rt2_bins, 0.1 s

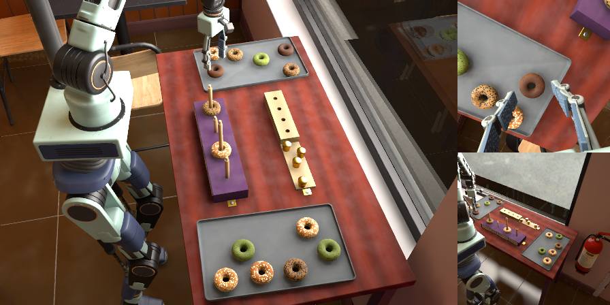R 347 395 76, -1 -1 -100, -62 -78 2, 70. Base. Camera 359 -908 1113, 2 64 -76, 100 -4 -1

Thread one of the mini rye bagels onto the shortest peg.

0 128 128 126 128 128 128 125 128 128 128
